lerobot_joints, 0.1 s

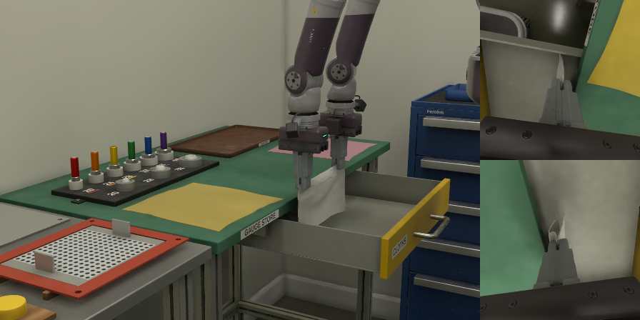R joints -13 73 -7 97 0 16 -77, 474 -92 884, 1 0 -100, -100 0 -1, 2. L joints -11 58 24 78 0 20 -79, 473 107 884, -1 0 -100, 100 0 -1, 3. Torso joints 856. Base. Camera -106 1335 1262, 50 -83 -23, -86 -51 -1
{"right_j1.pos": -13.2, "right_j2.pos": 72.8, "right_j3.pos": -6.5, "right_j4.pos": 97.2, "right_j5.pos": -0.2, "right_j6.pos": 16.1, "right_j7.pos": -76.5, "right_grip.pos": 3, "left_j1.pos": -11.3, "left_j2.pos": 57.5, "left_j3.pos": 24.5, "left_j4.pos": 78.2, "left_j5.pos": 0.2, "left_j6.pos": 20.1, "left_j7.pos": -78.9, "left_grip.pos": 3, "t1.pos": 855.9, "forward.pos": 0.0, "left.pos": 0.0, "turn_left.pos": 0.0}

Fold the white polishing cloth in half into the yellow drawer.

{"right_j1.pos": -13.5, "right_j2.pos": 74.1, "right_j3.pos": -5.1, "right_j4.pos": 97.7, "right_j5.pos": -0.5, "right_j6.pos": 12.7, "right_j7.pos": -75.9, "right_grip.pos": 0, "left_j1.pos": -11.6, "left_j2.pos": 58.8, "left_j3.pos": 26.0, "left_j4.pos": 78.5, "left_j5.pos": 0.2, "left_j6.pos": 17.0, "left_j7.pos": -78.2, "left_grip.pos": 5, "t1.pos": 855.9, "forward.pos": 0.1, "left.pos": -0.1, "turn_left.pos": 0.0}
